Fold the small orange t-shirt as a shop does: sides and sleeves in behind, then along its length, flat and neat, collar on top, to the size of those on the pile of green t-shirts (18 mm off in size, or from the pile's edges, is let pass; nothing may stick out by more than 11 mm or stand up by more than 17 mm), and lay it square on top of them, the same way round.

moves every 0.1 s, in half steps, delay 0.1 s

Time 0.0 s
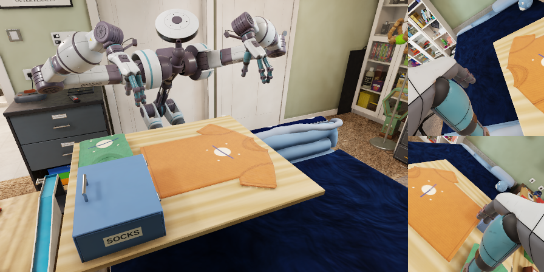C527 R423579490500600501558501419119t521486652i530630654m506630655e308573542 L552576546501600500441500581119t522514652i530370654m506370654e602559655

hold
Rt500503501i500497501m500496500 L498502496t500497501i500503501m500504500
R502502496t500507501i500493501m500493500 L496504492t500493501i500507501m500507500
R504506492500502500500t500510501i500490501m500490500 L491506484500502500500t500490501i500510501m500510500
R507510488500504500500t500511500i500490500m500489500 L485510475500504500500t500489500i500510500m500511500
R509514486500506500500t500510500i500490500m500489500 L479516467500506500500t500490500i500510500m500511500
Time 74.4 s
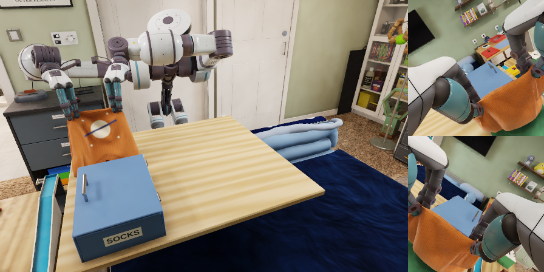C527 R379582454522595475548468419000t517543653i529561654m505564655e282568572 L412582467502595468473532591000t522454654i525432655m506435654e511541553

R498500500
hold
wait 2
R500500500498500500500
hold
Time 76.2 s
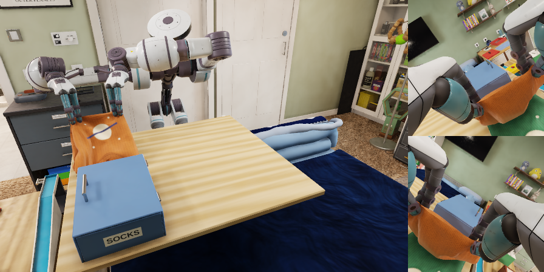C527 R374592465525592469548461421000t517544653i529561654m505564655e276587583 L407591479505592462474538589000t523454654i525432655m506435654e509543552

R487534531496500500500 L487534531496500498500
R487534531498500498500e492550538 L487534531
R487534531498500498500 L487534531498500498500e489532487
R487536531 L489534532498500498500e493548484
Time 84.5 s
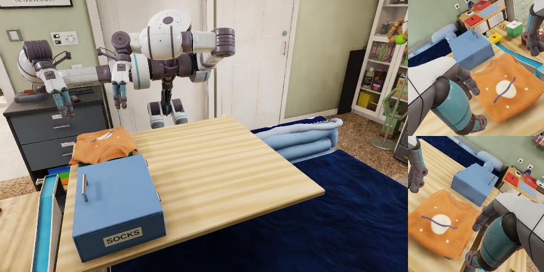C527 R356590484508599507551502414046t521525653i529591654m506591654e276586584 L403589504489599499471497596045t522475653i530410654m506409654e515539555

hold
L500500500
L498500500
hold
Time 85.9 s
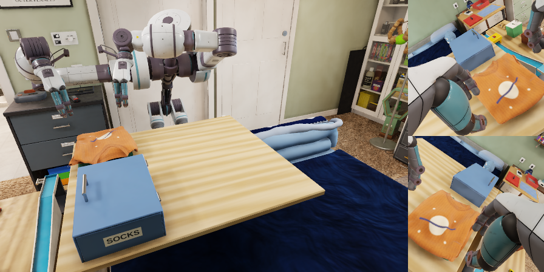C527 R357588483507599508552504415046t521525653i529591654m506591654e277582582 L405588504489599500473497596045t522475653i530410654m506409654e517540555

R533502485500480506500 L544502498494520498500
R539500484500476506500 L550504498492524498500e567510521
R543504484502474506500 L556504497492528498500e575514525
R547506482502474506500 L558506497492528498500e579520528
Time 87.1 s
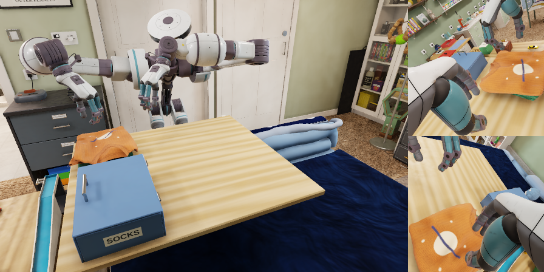C527 R383593473488599508588514454046t521525653i529591654m506591654e292557561 L438592500492599488531514594045t522475653i530410654m506409654e559554571

R555516488500470508500 L551514486492532500500
R557514489500468510500 L549514484494532500500
R560518491499466512500 L551516484498534502500
R560518491499466514500 L549518484498536504500e541544532
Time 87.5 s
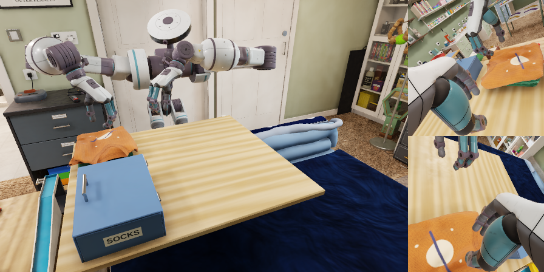C527 R395596471481598505595520475046t521525653i529591654m506591654e301550551 L448595497490598484551518584045t522475653i530410654m506409654e570563578

R562522493499466514500 L549522482498536506500e533544528
R564524493499464514500 L547524482496536504500
R564526493499464514500 L545526480496534504500
R564530495499466514500 L543528478498534504500
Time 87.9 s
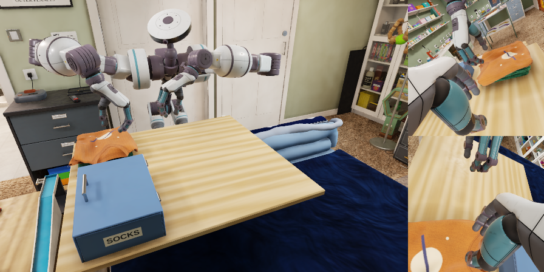C527 R407600469471596498596529500046t521525653i529591654m506591654e315544541 L458599494484598486571521567045t522475653i530410654m506409654e577572584

R562528495499468512500e566494457 L543526478498534504500
R558528497499470512500 L537526480498532504500
R550524498500474510500 L531522483498526504500
R542518500500478508500 L525518487498522502500
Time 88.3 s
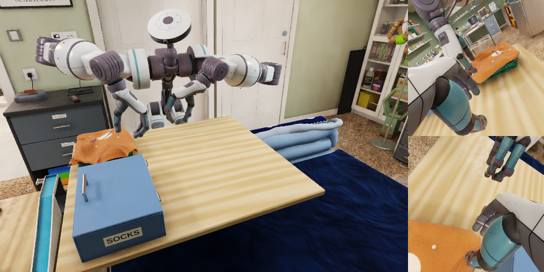C527 R420606467463593490590538522046t521525653i529591654m506591654e329542531 L467605490478597489585525547045t522475653i530410654m506409654e578585584

R528512499500484506500 L516512491498516500500
R516508499500490504500 L508510492498510500500e496506496
R506506500 L504504496
R502502500
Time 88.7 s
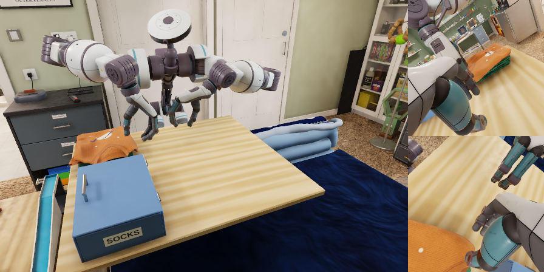C527 R427609467460591485584542533046t521525653i529591654m506591654e337541527 L471608488476596490590526536045t522475653i530410654m506409654e577590583

hold
hold
hold
R498504500
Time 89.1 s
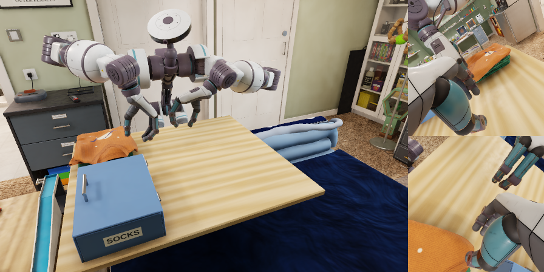C527 R427610467460591485584542533046t521525653i529591654m506591654e338541527 L471608488476596490590526536045t522475653i530410654m506409654e577589583

R496506500500500498500
R496510500
R496510500500498498500
R494510500
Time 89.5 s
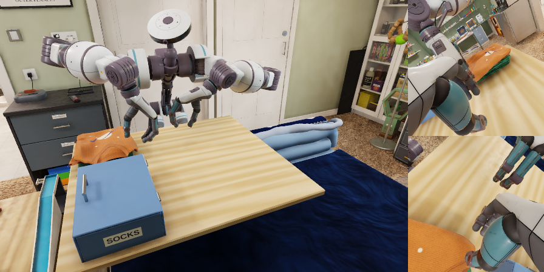C527 R427611467461591485585542533046t521525653i529591654m506591654e337541527 L471608488476596490590526536045t522475653i530410654m506409654e577589583

R494510500500500498500
R494510498
R494510498502500498500
R496510500502500498500
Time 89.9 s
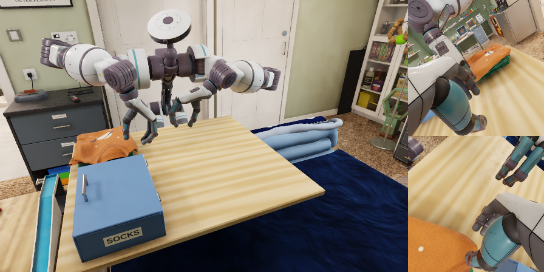C527 R425613466462591485585541534046t521525653i529591654m506591654e335543527 L471608488476596490590526536045t522475653i530410654m506409654e577589583

R496512500500500498500
R496512500500500498500
R494510500
R494510498500500498500
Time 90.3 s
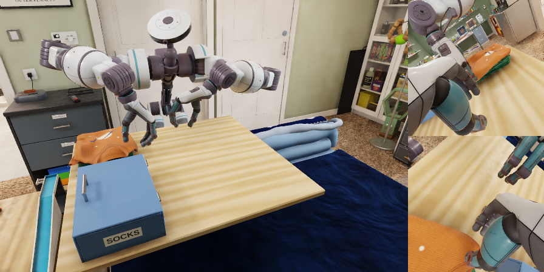C527 R425616467464592486585539534046t521525653i529591654m506591654e334544527 L471608488476596490590526536045t522475653i530410654m506409654e577589583

R494512498500500498500
R496512500502500498500
R496510500502500498500
R494510500500500498500
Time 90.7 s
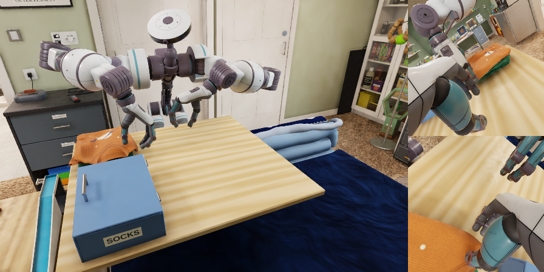C527 R424618466465593486586538535046t521525653i529591654m506591654e333546527 L471608488476596490590526536045t522475653i530410654m506409654e577589583

R494510500500500498500
R494510500500500498500
R496510498500500498500
R496512498500500498500
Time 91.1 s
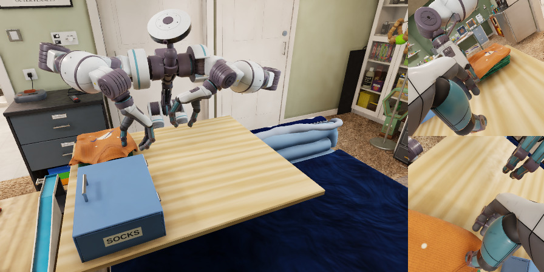C527 R422620466466593486587536535046t521525653i529591654m506591654e332547528 L471608488476596490590526536045t522475653i530410654m506409654e577589583

R496512500
R494510500500500498500
R494510500
R494510500502500498500
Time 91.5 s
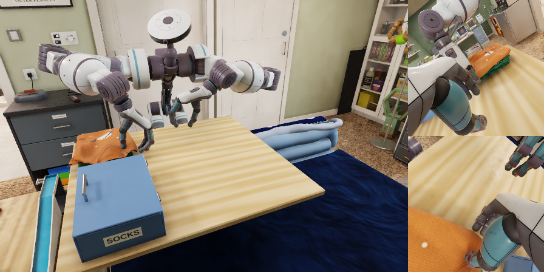C527 R422622466468594486587535535046t521525653i529591654m506591654e330548528 L471608488476596490590526536045t522475653i530410654m506409654e577589583

R496510500
R498508498500500498500
hold
R498502500t500501500
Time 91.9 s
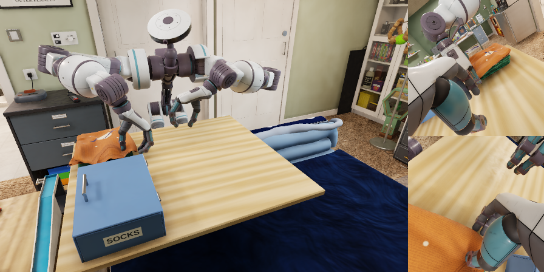C527 R421624466469594487587534535045t521525653i529591654m506591654e330549528 L471608488476596490590526536045t522475653i530410654m506409654e577589583

hold
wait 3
Rt500504500i500497500m500497500
Ri500496500m500496500
Rt500504500m500496500
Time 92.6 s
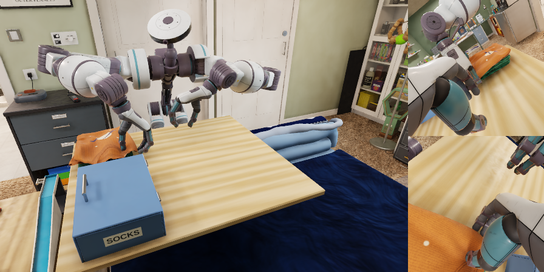C527 R421624466469594487587534535044t521526653i529590654m506590654e329550528 L471608488476596490590526536045t522475653i530410654m506409654e577589583

Rt500504500i500496500m500496500
Rt500505500i500496500m500496500
Rm500496500
Rt501500500i500496501m500496501
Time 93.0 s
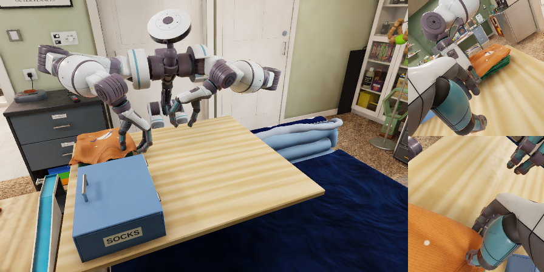C527 R421624466468594487587534535037t521528653i529585654m506584654e329549528 L471608488476596490590526536045t522475653i530410654m506409654e577589583

Rm500496501
Ri500495500m500495500
Ri500493500m500494500
Ri500493500m500494500
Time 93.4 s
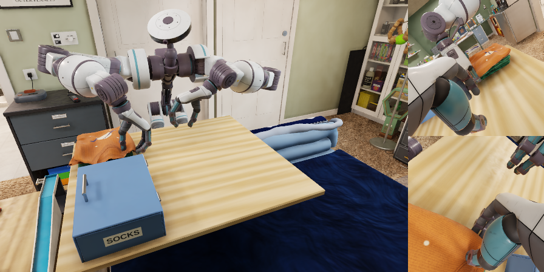C527 R421624466468594487587534535033t521527653i529581655m506579655e329549528 L471608488476596490590526536045t522475653i530410654m506409654e577589583

Ri500494500m500495500
Ri500493500m500494500
Ri500493500m500494500
Ri500492500m500494500
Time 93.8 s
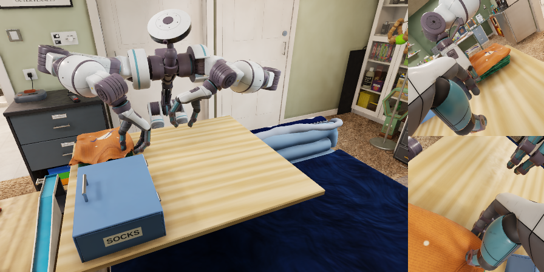C527 R421624466469594487587534535025t521527653i529573655m506572655e329549528 L471608488476596490590526536045t522475653i530410654m506409654e577589583

Ri500492499m500494500
Rt500505499i500491498m500498499
Rt501518497i500489496m500495497
Rt502528493i499484493m500492495
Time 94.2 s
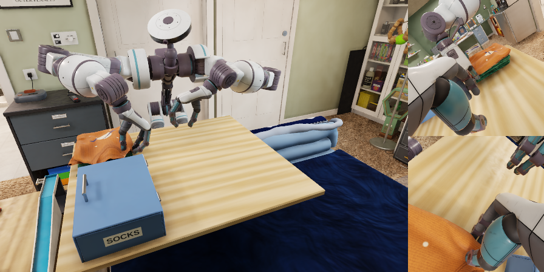C527 R421624466469594487587534535020t521526654i529565655m506567656e329549528 L471608488476596490590526536045t522475653i530410654m506409654e577589583

Rt503532491i499481491m501490495
Rt503525493i500487494m501493497
Rt503519496i500490496m500496499
Rt502520495i498489495m500496499
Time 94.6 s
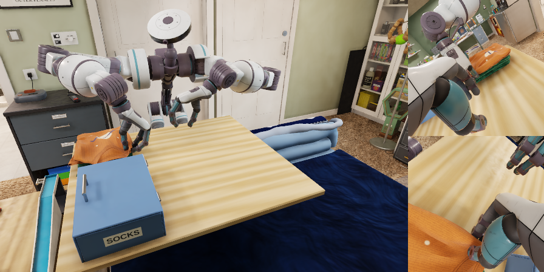C527 R421624466469594487587534535004t521536652i531559653m507562652e329549528 L471608488476596490590526536045t522475653i530410654m506409654e577589583

Rt502522494i497486494m500494498
Rt502523494m500493498
Rt503524493i499484493
Rt503526492m501493497
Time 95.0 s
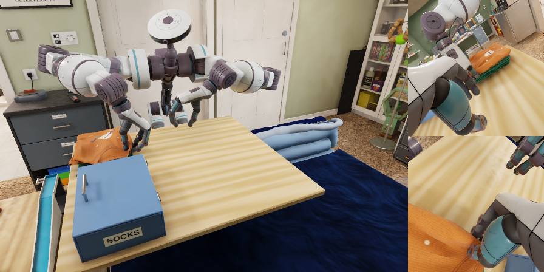C527 R421623466469594487587534535004t521536653i531560654m506561653e329549528 L471608488476596490590526536045t522475653i530410654m506409654e577589583

Rt503528492i498483493m501492497
Rt504528491
Rt504529491i501482492m501492496
Rt503531490m501492496
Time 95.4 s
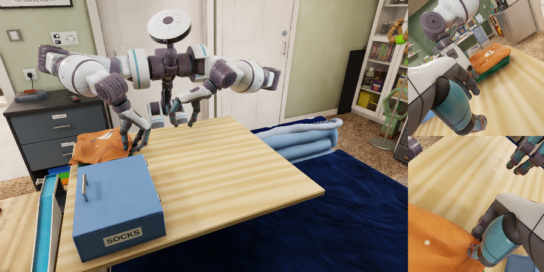C527 R421623466469594487587534535003t521536653i531560654m505560654e329549528 L471608488476596490590526536045t522475653i530410654m506409654e577589583

hold
hold
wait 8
R498500500 L498500498
R496492500502500498500 L496500496
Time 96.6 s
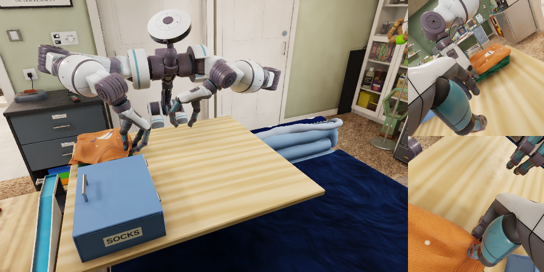C527 R421623466469594487587534535003t521536653i529560654m505559654e329549528 L471608488476596490590526536045t522475653i530410654m506409654e577589583

R492478500504502496500t504531490 L492500494
R488466499504504494500 L490500494500500502500
R484458501502504494500 L486500493
R482456501502506494500 L482500493500500502500
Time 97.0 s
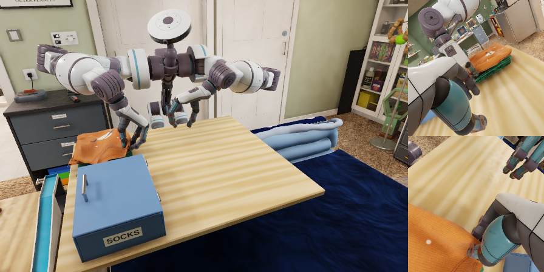C527 R419619466471595489589531534003t521536653i529560654m505560654e328549529 L469608487475596490589527536045t522475653i530410654m506409654e576590582

R478458501502512494500 L480500491500500502500
R476464501502516492500 L481500487500500502500
R474466503502518492500 L479502487498500502500
R472464503500520492500 L475502487498500504500
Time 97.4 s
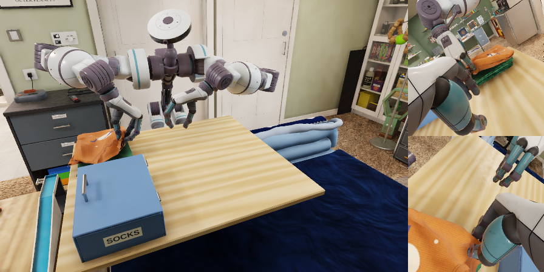C527 R415611467475596492592527528003t521537653i529560654m505560654e323548533 L466608485474596490589528536045t522475653i530410654m506409654e574590580

R470466505500520492500 L472502489
R468468505500518492500 L473502487e485500485
R466472504502518492500 L471504487498500502500e483498483
R464472504502518492500 L469504485e483500483
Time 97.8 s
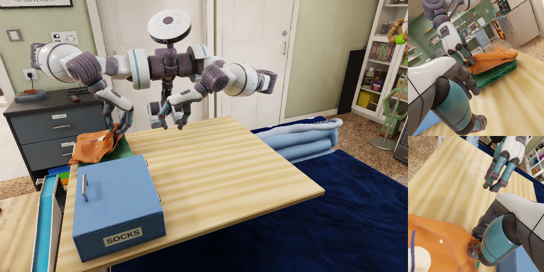C527 R409604467479598496597521514003t520537653i529560654m505560654e315548539 L460608482472595489589530535045t522475653i530410654m506409654e570591576

R462476504502520492500 L469504483500500504500e479504481
R460478506500520492500 L465504482500500504500
R458480506500518492500 L465506484498500502500
R458484508500518492500 L465508484498500502500
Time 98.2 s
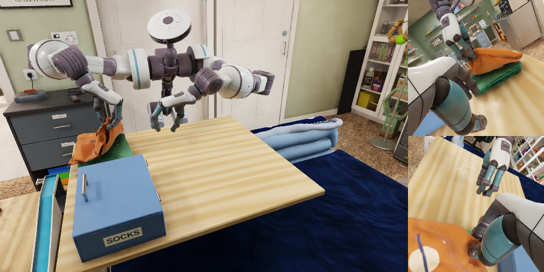C527 R402598469485599499599515501003t520537653i529560654m505560654e307550545 L453609478470595489588532535045t522475653i530410654m506409654e566592572

R460486506500516492500 L465506484
R464492504502514494500e469528525 L469504485498500502500
R474496503502510496500e479520517 L476502489
R482498503500506498500 L488502493
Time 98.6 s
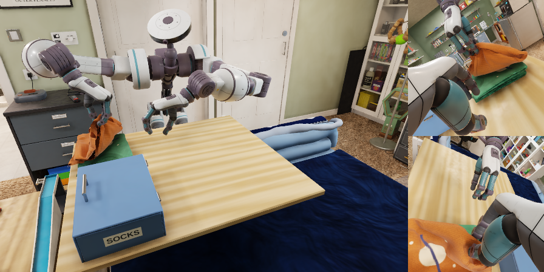C527 R393595470490600501599510489003t520537653i529560654m505560654e299554552 L446610475469594488588533535045t522475653i530410654m506409654e560593568

L494500498500500502500
R498498502500502500500
hold
hold
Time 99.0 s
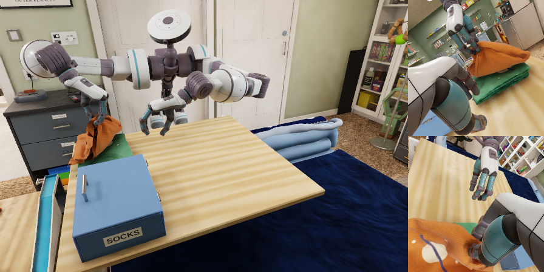C527 R391595471491600502599509486003t520537653i529560654m505560654e297556553 L444610474468594488587534535045t522475653i530410654m506409654e559594567

hold
hold
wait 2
R506500498500498500500 L504500500
R512500499500494502500 L510500498e506492504
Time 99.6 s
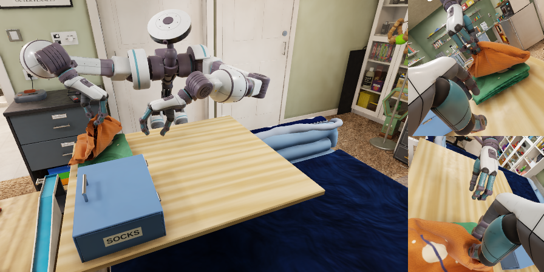C527 R391595470491600502599509486003t520537653i529560654m505560654e297556554 L444610474468594488587534535045t522475653i530410654m506409654e559594567

R522502497500490504500 L518500497
R532504495500488506500 L524500497
R538510496500486508500 L528502497
R540514494498482508500 L532500495
